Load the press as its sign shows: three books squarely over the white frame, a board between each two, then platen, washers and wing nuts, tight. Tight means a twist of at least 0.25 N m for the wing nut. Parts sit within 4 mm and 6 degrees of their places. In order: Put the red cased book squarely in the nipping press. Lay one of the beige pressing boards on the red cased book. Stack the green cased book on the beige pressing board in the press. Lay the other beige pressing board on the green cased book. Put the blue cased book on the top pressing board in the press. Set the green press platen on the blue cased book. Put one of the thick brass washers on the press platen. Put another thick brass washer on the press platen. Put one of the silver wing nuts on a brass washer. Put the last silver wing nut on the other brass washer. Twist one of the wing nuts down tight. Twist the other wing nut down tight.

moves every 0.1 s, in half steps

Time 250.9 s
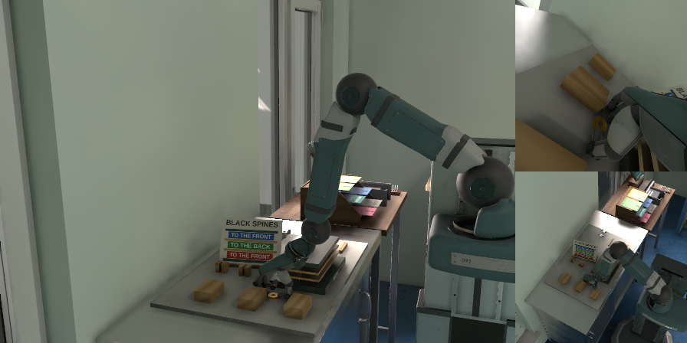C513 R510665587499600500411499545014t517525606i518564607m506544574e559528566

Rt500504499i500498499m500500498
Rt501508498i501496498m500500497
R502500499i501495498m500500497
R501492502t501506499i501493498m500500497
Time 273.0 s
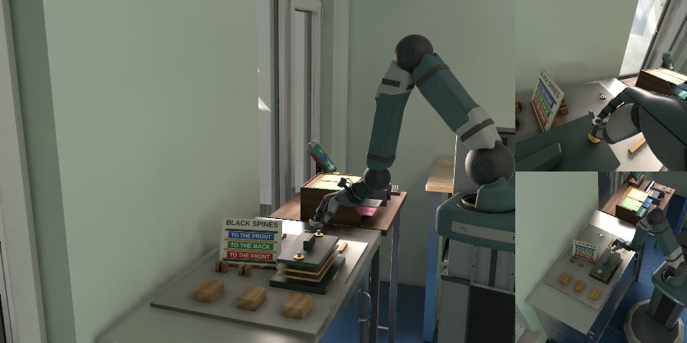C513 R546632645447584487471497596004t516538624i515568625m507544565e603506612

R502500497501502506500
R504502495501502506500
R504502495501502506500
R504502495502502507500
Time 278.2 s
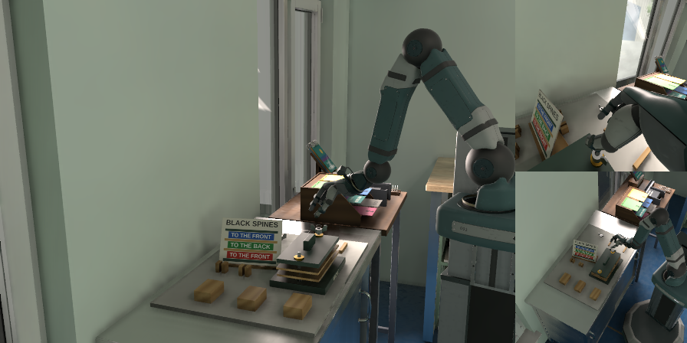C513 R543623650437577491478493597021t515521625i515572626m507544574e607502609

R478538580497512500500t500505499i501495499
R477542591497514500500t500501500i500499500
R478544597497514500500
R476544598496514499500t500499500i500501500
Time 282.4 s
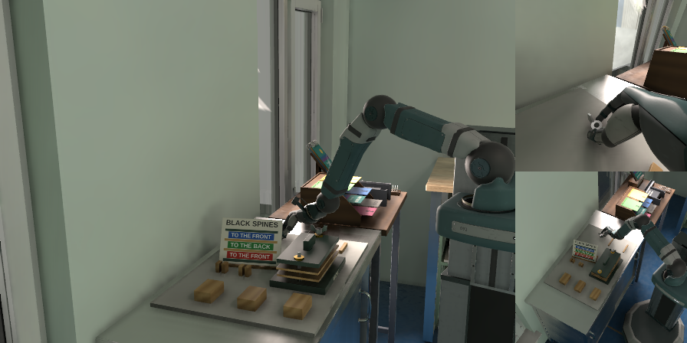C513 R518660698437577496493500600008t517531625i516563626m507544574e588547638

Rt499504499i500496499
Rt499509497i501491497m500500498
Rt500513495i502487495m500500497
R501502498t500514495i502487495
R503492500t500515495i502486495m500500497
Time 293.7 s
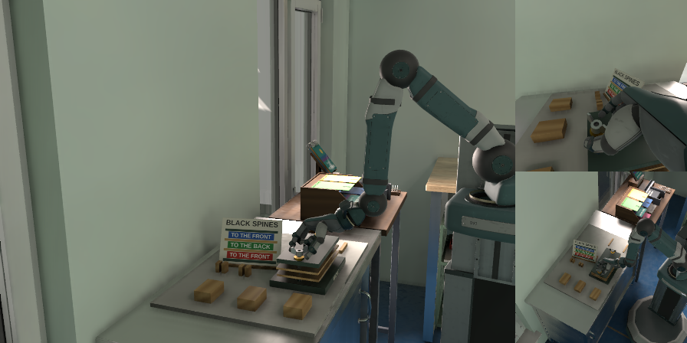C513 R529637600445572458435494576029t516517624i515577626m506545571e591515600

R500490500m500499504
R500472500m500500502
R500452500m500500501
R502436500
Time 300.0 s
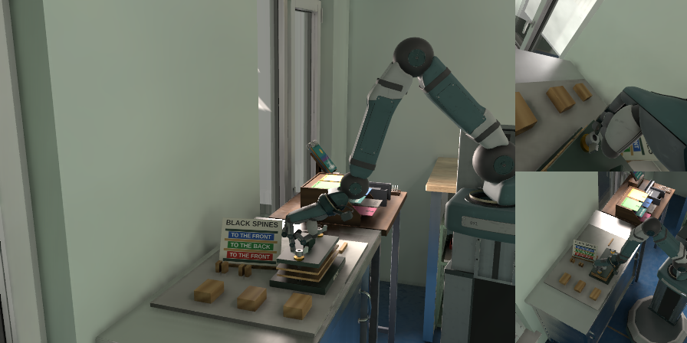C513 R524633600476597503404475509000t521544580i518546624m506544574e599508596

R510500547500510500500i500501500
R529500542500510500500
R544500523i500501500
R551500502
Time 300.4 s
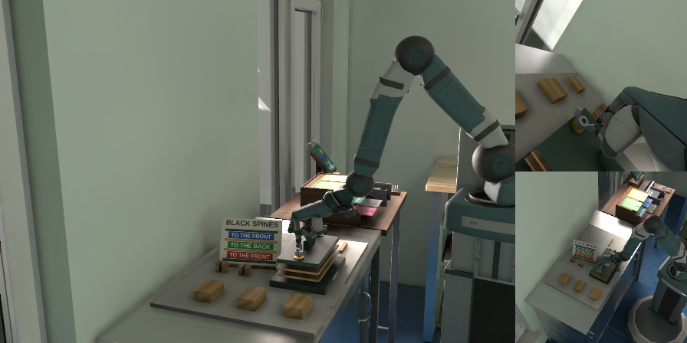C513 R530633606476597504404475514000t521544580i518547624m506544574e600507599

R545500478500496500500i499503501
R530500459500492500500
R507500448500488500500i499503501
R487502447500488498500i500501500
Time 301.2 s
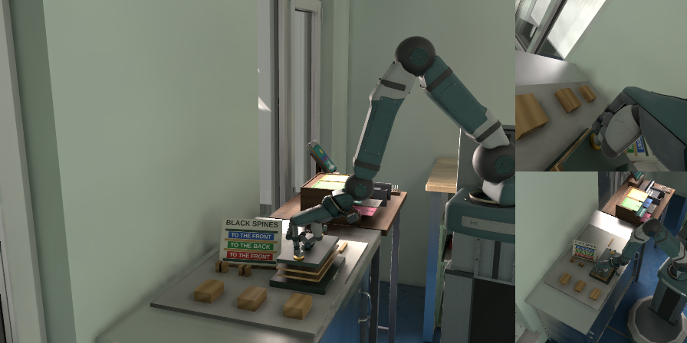C513 R526634595476597502403476505000t521544580i518545623m506544574e599507594

R470500541500510500500i500501500
R491500554500512500500i499503502
R513500553500512500500i499504502
R534500543500510502500
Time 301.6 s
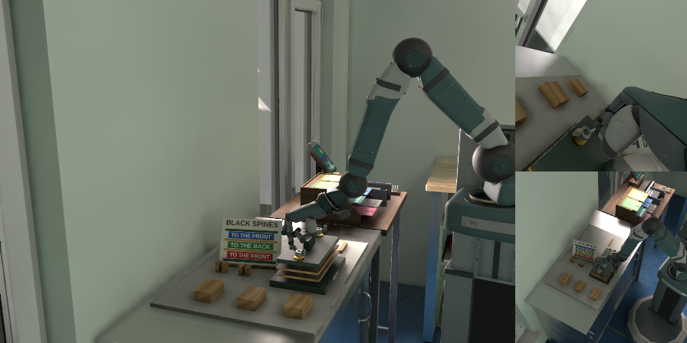C513 R525634605476597503404476513000t521544580i517549625m506544574e598508598

R548500522500506502500
R553500499i500499500
R545500476500496498500
R529500457500490498500i500497499
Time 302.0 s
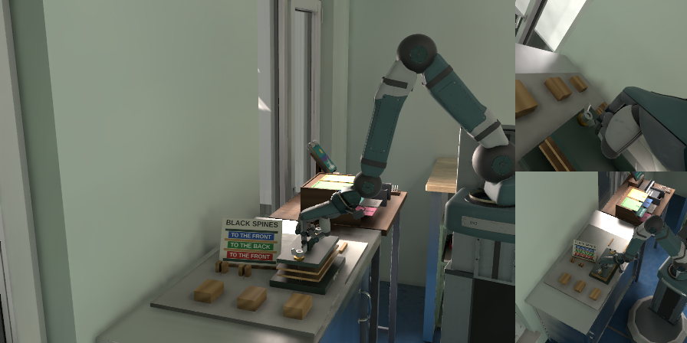C513 R534634603476597503404476513000t521544580i517551626m506544574e601506599

R507502448500488500500
R487502447500488500500i501497499
R467502459500490500500i500498499
R451500476500494500500
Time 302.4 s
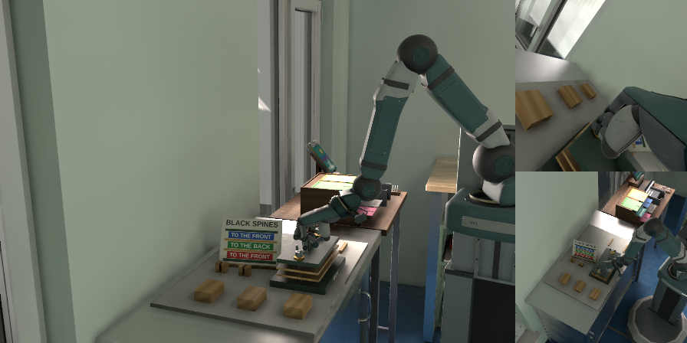C513 R531634595476597502403476505000t521544580i518544623m506544574e600506594

R447500501500500500500i500501500
R455500524500504500500i500501500
R473500543500508500500i499502501
R493498554500512500500i499503501
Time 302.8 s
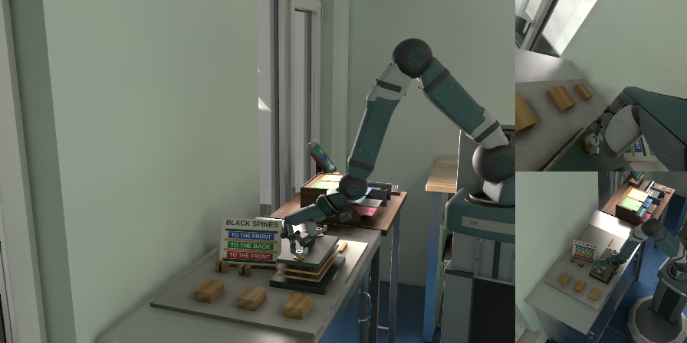C513 R523634600476597503403476509000t521543581i518543623m506544574e598508596

R515500552500512500500i499504501
R536500543500510500500i499504502
R548500520t500501500i499504501
R552500497i499505501
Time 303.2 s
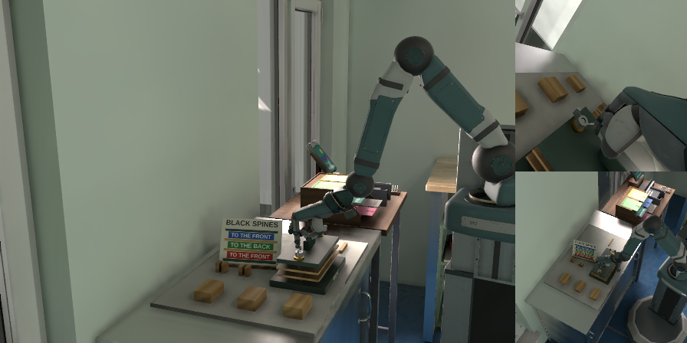C513 R530634606476597504404476515000t521544580i517550625m506544574e600507599

R544502474500496500500
R529500457500490500500i499503501
R506500448500488500500i500499500
R483500448500488500500i500498500
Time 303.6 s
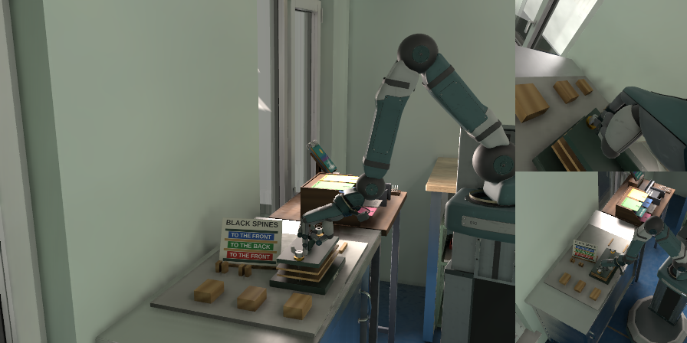C513 R534634598475597502403475509000t521544580i516555626m506544574e601506596

R465502459500490500500
R451502476
R449500500500500500500i500497499
R456500526500506500500i500498499
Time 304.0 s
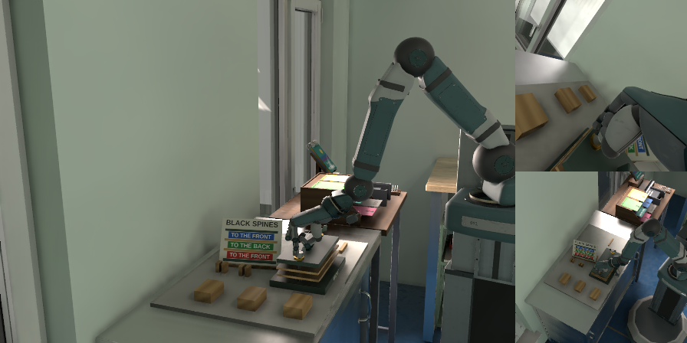C513 R526634595476597502403476506000t521544580i517547624m506544574e598508594

R473500543500510500500
R493500554500512500500
R516500550500512500500i500501500
R537500540500510500500i500502501
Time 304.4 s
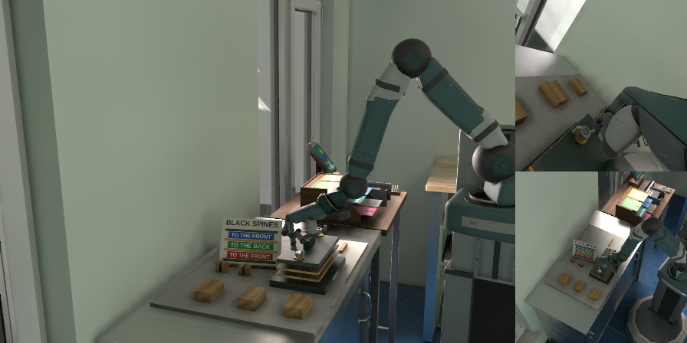C513 R525634605476597503404476513000t521544580i518545623m506544574e598508598

R548500520
R552500495502500500500i499502501
R544500472502494500500i499502500
R529500455500490500500
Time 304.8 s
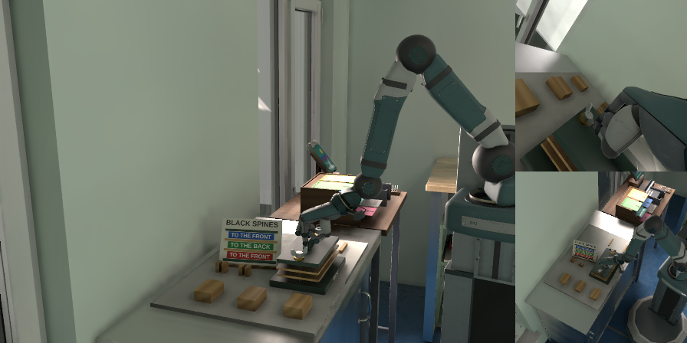C513 R534634603476597504404476512000t521544580i517549625m506544574e601506598

R506500448500488500500
R482502450500488500500
R465502463500492500500i499503501
R460500480i499503501
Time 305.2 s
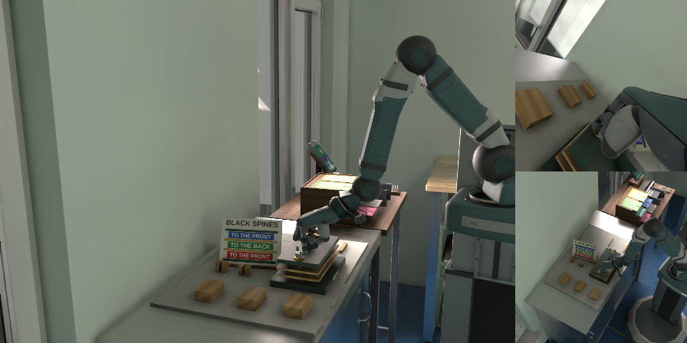C513 R531635595476597502403476506000t521544580i518546624m506544574e600507595

R465500498i499503501
R471500509500502500500i499504501
R476500516i499506502
R481500519500504500500
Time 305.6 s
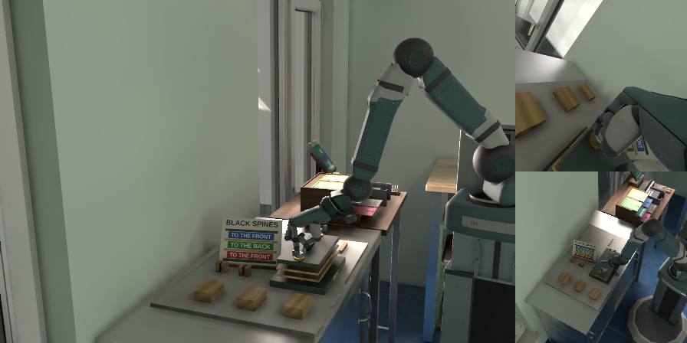C513 R526635596476597502403476506000t521544580i518544623m506544574e598508595

R487500520500504500500i499505502
R491500520500504502500i498507502
R493500519500504502500i498509503
R497500521500504500500i498510503
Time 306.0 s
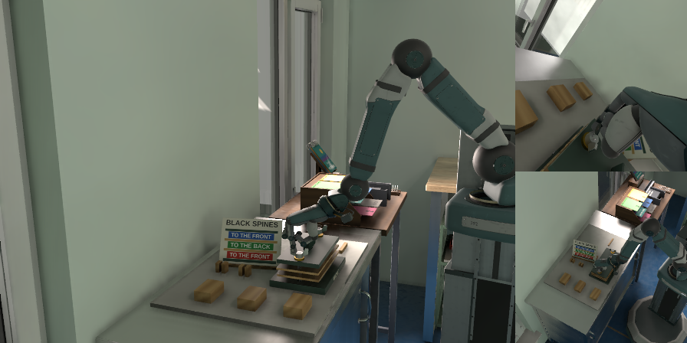C513 R524635599476597503403475509000t521544580i518544623m506544574e597509596

R499500520500504500500i498511504
hold
hold
R500500502i499505501
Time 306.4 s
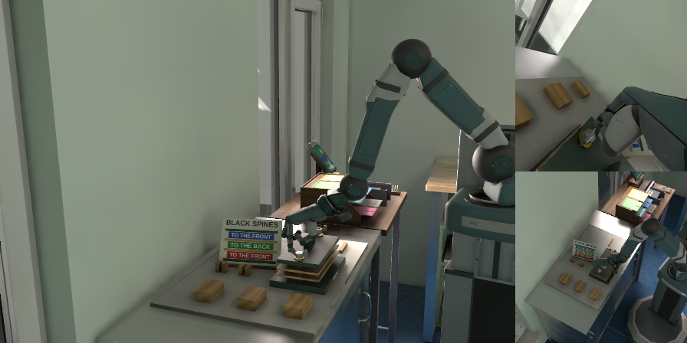C513 R524635601476597503404476510000t521544580i517552626m506544574e598509597

Ri499501500
R503500508i500498500
R511500514500504500500i500498500
R513502516
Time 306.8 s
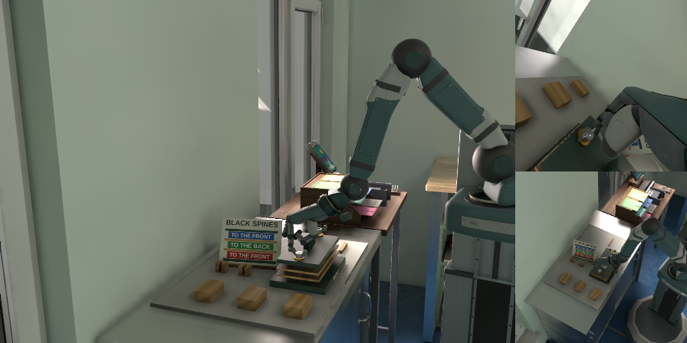C513 R525635602475597503404475511000t521544580i516554626m506544574e598509597

Ri500499500
Ri500499500
R505500503
Ri500497499
R505500507
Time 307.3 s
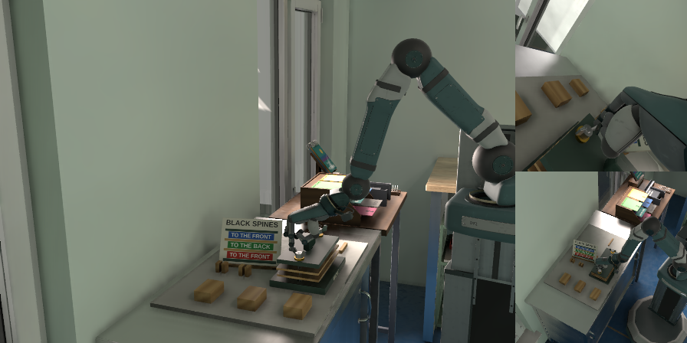C513 R526635603475597503404475512000t521544580i516555626m506544574e598508598

R510502511500502500500i500495499
R512502512i501494498
Ri501493498
Ri501492497
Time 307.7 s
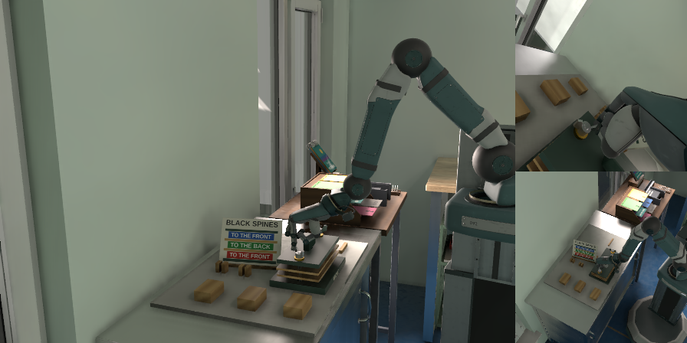C513 R526635604475597504404475513000t521544580i517552626m506544574e598508598

Ri501493497
Ri501492497
Ri501494498
hold
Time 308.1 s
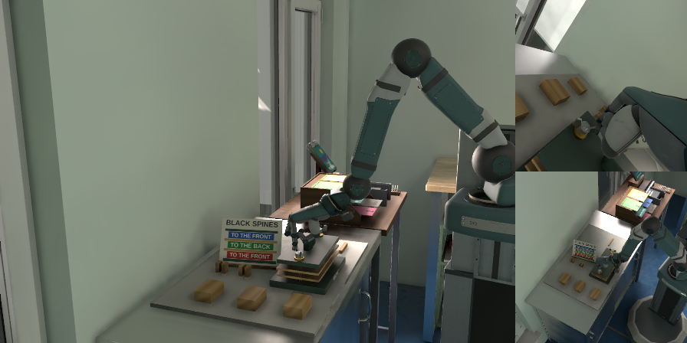C513 R526635605475597504404475513000t521544580i517548625m506544574e598508599

hold
R513500504500502498500i501495498
R519500507
hold
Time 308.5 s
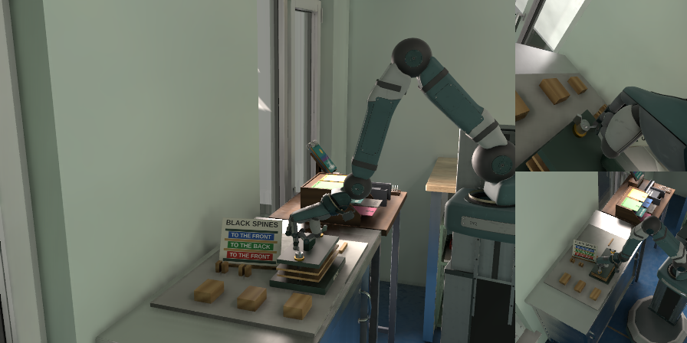C513 R527635605476597504404476513000t521544580i517548624m506544574e599508599

Ri501494498
R506500501500500500500
hold
R510500500
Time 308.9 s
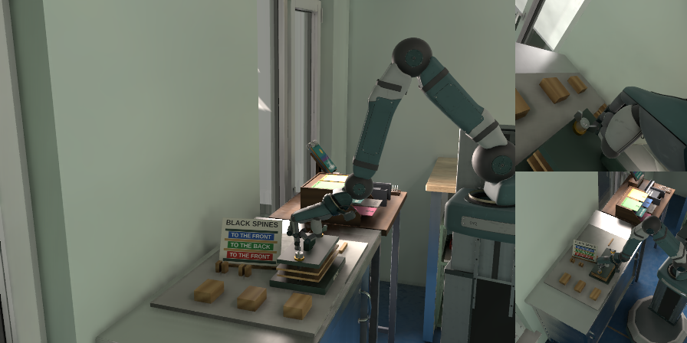C513 R528635605476597504404475514000t521544580i517548625m506544574e599508599

R518500499i500495498
R524500500
R522500500
hold
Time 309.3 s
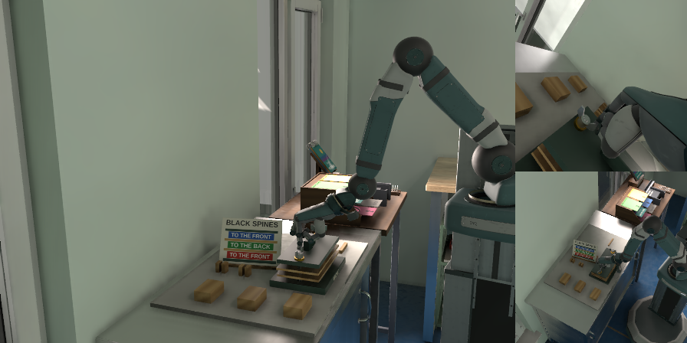C513 R530635605475597504404475514000t521544580i517550625m506544574e600507599

hold
hold
R516500499
R522502498
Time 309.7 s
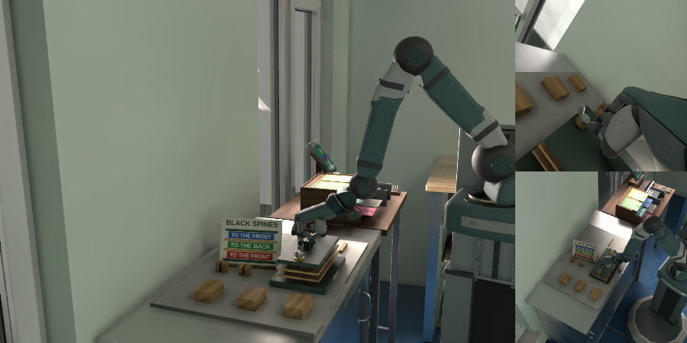C513 R531635606475597504404475514000t521544580i517552626m506544574e600507599

R522502498
Ri502489496
hold
R514502498500500498500i502487496
Ri502486495
R516502497i503485495
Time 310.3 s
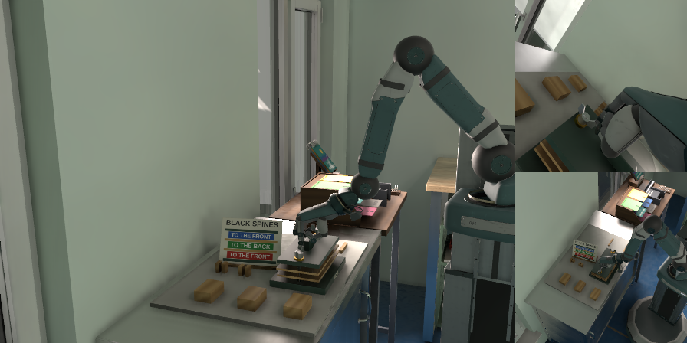C513 R532635605475597504404475514000t521544580i516554626m506544574e600507599

R515502495i503484494
hold
R513502496i502481493
hold
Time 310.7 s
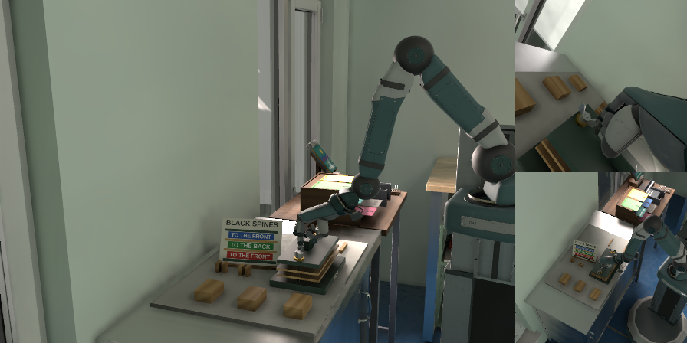C513 R532635605475597504404475514000t521544580i516556627m506544574e600507599

Ri503480493
R510502498i504479492
R498500502i504478492
R487494506500502498500i504478491
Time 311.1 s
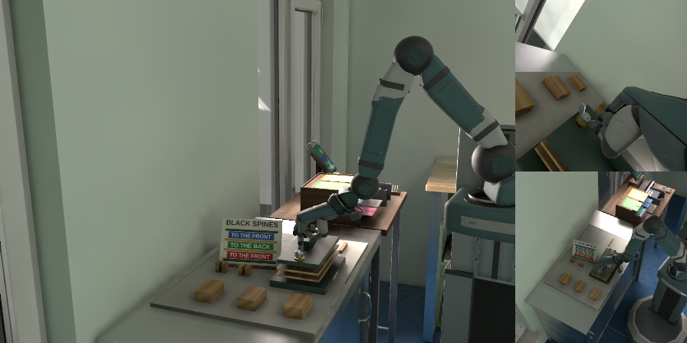C513 R531635606476597504404475514000t521544580i516552626m506544574e600507599

R487472506i504478490
R494452503i504480491
R502446500
R500458500i500501501
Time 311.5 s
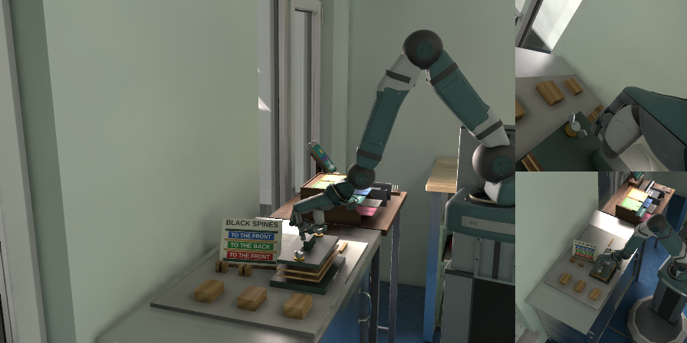C513 R530627606476597504404476515000t521542581i519539621m506544574e606503598

R498478500i499503501
Ri499504502
hold
hold
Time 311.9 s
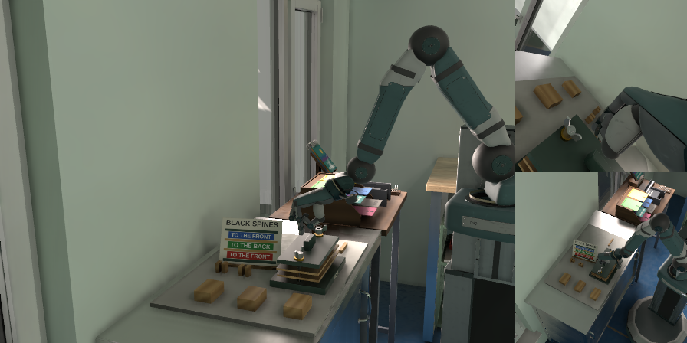C513 R529624606476597504404476515000t521543581i518543623m506544574e608501598

Ri500502501
hold
Ri500502501
Ri499502501
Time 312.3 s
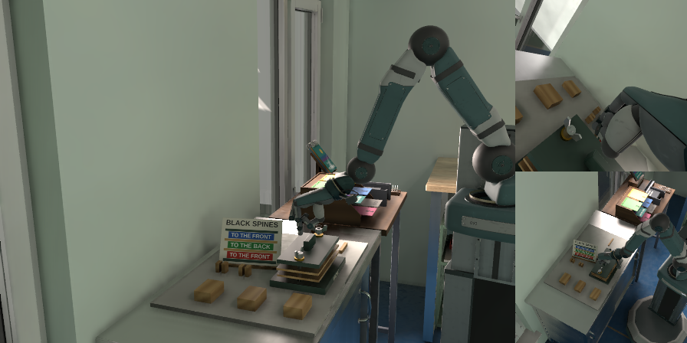C513 R529624606476597504404476515000t521544580i518546624m506544574e608501598

R498502500i499502501
R494512499
R491524495500498502500
R491534493
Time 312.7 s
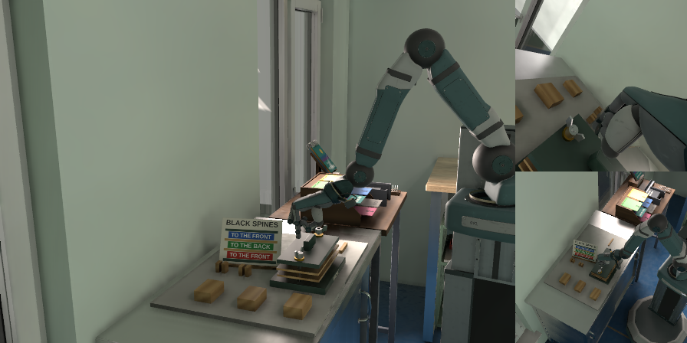C513 R528628606475597504404475514000t521544580i517547624m506544574e606503598

R491540493
R493536497
R498528498
R508516501
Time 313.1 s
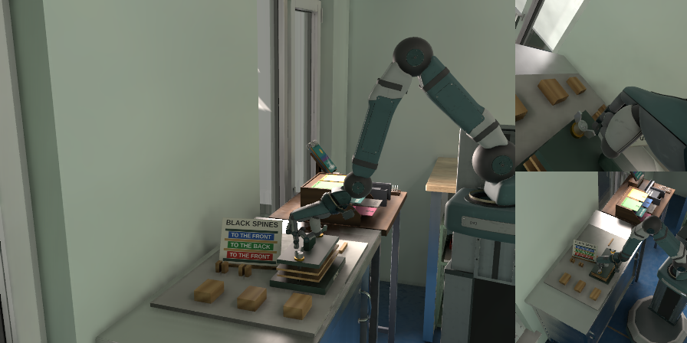C513 R527634605475597504404475514000t521544580i517546624m506544574e599508599

R514506502
R516500501
R514498500
R510500498
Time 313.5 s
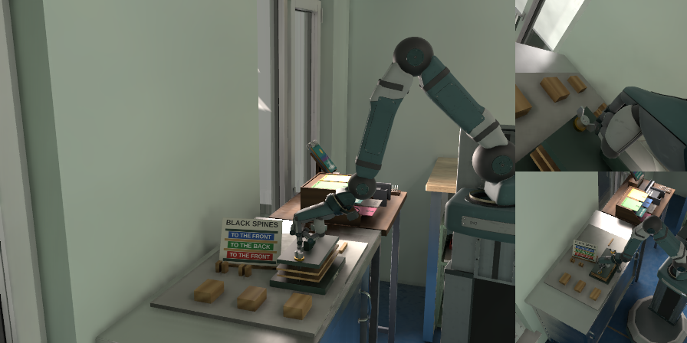C513 R530635606475597504404475514000t521544580i517549625m506544574e599507599

hold
hold
hold
R512502498
R519502495
